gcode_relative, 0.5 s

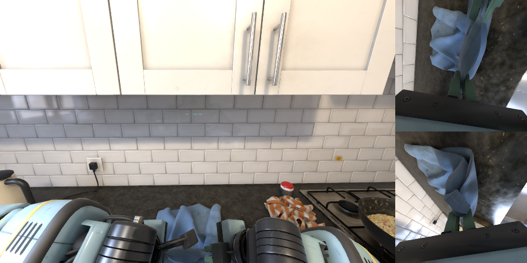R 422 -30 1063, 48 48 -73, -83 -3 -56, 8. L 421 88 1065, 57 -6 -82, -82 -3 -57, 7. Base. Head 0 15. Camera 149 0 1457, 97 0 -26, 0 -100 0

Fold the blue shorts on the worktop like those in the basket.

T1 G91 G1 X-40.1 Y0.1 Z-50.3 A-1.2 B7.5 C1.5 S4.8
T2 G91 G1 X-39.8 Y0.3 Z-50.3 A0.9 B7.6 C-1.5 S4.0
